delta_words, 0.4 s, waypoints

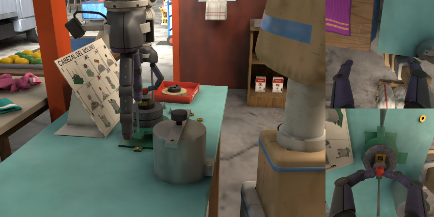R -69 363 1112, 0 100 0, 98 0 -22, 17, tips 0 -17 129, 0 17 130. L -51 194 509, 0 100 0, 3 0 100, 126, tips 0 75 146, 0 -74 147. Base. Camera 522, -1 36 93, 100 3 0

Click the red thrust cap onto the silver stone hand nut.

R right 1 up 23 near 1 tipaway 0 open 37t500482504i500518504 L right 0 tipaway 0 B500500500
